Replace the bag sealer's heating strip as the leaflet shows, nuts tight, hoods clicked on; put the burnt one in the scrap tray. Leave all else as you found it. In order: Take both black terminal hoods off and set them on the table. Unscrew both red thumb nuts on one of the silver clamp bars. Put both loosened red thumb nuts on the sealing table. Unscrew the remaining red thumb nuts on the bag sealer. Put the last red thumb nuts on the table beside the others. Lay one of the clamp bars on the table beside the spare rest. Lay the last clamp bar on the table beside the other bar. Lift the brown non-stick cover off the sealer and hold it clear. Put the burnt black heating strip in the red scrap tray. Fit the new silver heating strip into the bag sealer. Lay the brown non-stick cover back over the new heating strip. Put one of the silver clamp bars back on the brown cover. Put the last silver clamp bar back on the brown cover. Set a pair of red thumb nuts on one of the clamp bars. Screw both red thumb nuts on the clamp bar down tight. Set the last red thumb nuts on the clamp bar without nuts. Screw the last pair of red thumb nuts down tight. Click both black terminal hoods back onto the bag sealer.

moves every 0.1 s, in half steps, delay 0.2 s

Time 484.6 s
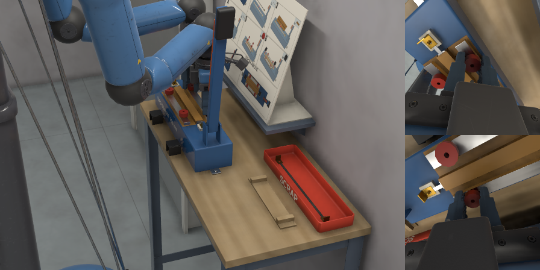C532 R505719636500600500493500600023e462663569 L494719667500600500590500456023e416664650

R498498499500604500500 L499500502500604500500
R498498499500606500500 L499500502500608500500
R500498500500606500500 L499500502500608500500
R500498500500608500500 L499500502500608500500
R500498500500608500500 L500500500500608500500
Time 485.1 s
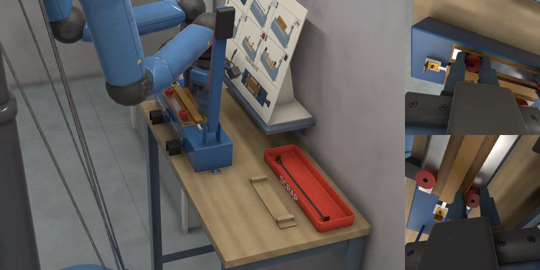C532 R505719636500600500562500578023e462663569 L494719667500600500536500407023e416664650

R500498500500606500500 L500500500500608500500
R500498500500606500500 L500500500500606500500
R500498500500608500500 L498500499500606500500
R500498500498608499500 L498500499500608500500
R500498500498608499500 L498500499500608500500
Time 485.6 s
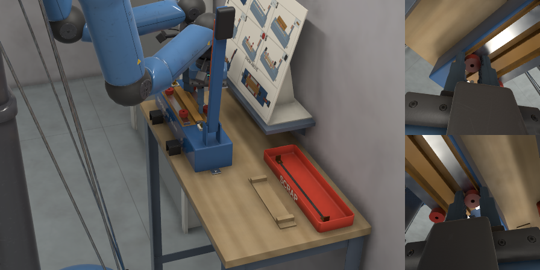C532 R505719636500600500600500498023e461663569 L494719667500600500448500415023e416664650

R500498500500608500500 L498500499500608500500
R500498500500606500500 L498500499500608500500
R500498500498606499500 L498500499500606500500
R500498500498608499500 L498500499500606500500
R500498500498608499500 L498500499500608500500
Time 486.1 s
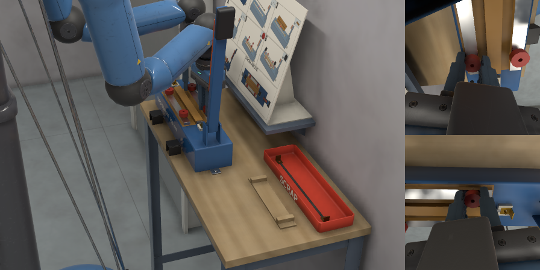C532 R505719636500600500542500409023e461663569 L494719667500600500400500510023e416664650

R500498500500600500510 L498500499500600500510
R500498500500562500506 L497500501500562500506
hold
hold
L500498500500500500500
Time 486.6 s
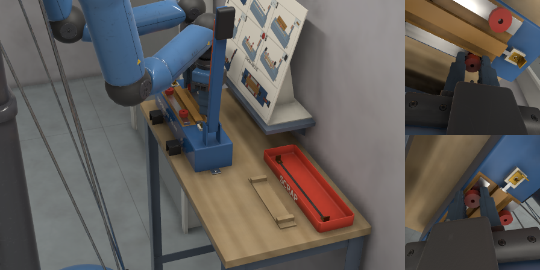C532 R505719636500600500457500410023e461663569 L495719667500600500444500583023e416664650

hold
hold
hold
hold
hold
R498500499500456500500 L498500499500454500500
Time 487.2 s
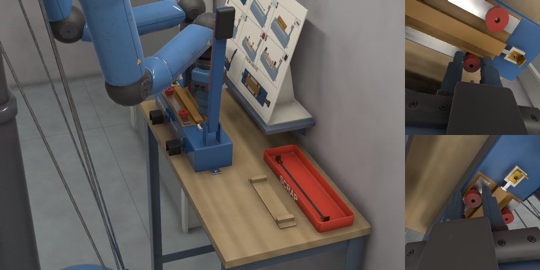C532 R505719636500600500456500410029e461663569 L494719667500600500445500583029e416664650

R500500500500410500500 L498500499500410500500
R500500500500394500500 L500500500500394500500
R500500500500394500500 L500500500500392500500
R500500500500394500500 L500500500500392500500
R500500500500392500500 L500498500500394500500
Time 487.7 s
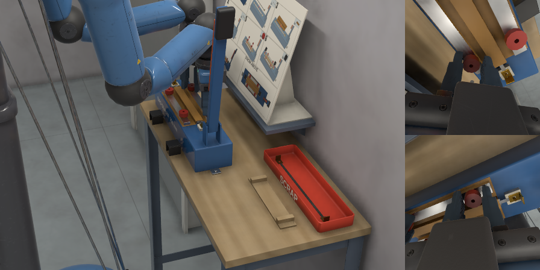C532 R505719636500600500518500402029e461663569 L494719667500600500406500534029e416664650

R500498500500392500500 L500498500500394500500
R498498499500394500500 L500500500500392500500
R498500499500394500500 L500500500500392500500
R500500500500392500500 L500500500500394500500
R500500500500392500500 L500500500500394500500
